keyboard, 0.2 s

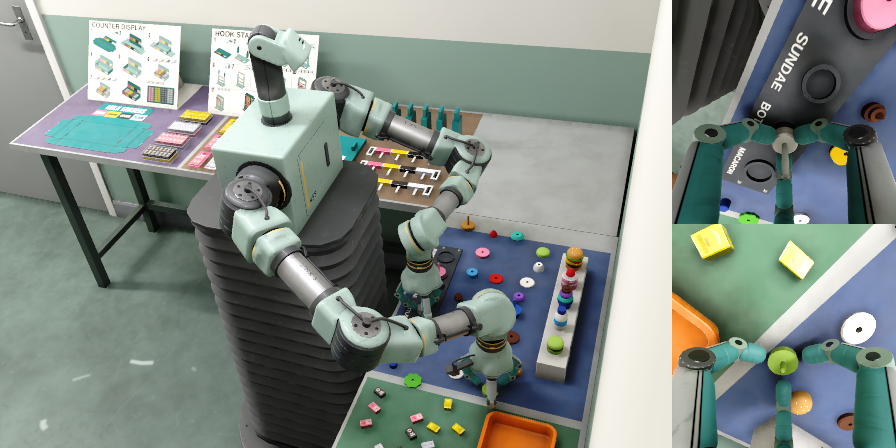R 185 1252 960, 0 100 0, 13 0 99, 44, tips 0 -30 133, 26 15 132, -26 14 132. L 66 1249 1203, 0 100 0, 79 0 61, 21, tips 0 19 132, 16 -8 132, -16 -9 132. Base. Camera 1262, -7 62 78, 99 11 0

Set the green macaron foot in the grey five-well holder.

R> x10 thumb 0 6 -1 index -4 -3 -1 middle 4 -3 -1 L> a1 f2 x15
